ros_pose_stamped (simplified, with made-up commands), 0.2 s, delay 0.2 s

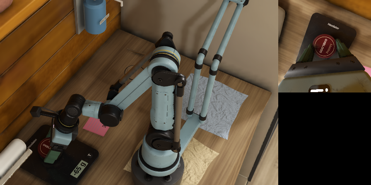R 302 119 48, 33 23 -91, 55 -83 0, 72. Camera -280 694 1206, 30 -59 -75, -87 -50 4
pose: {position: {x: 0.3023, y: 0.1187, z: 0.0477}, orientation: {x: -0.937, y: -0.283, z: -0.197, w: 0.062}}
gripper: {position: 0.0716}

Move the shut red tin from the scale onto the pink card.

pose: {position: {x: 0.2948, y: 0.0876, z: 0.0734}, orientation: {x: -0.944, y: -0.257, z: -0.199, w: 0.057}}
gripper: {position: 0.0616}
